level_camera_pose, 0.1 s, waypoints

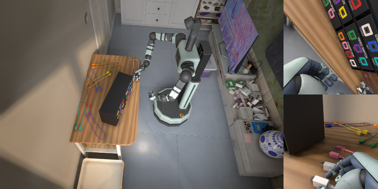R 36 1648 1289, -3 65 -76, -100 0 4, 11, tips 13 22 104, 13 56 105, 5 37 62, -8 34 55. L 153 1440 977, -33 19 93, 41 -86 32, 24, tips 12 -21 104, 18 -58 106, 3 -57 105, -10 -58 102. Base. Camera 1658, 5 83 55, 100 -5 0
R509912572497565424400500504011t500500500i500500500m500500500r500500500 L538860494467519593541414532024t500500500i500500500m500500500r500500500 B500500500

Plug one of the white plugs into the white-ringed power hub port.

R510912573496566425400500505000t501516496i502485495m500500496r500500497 Li500501499
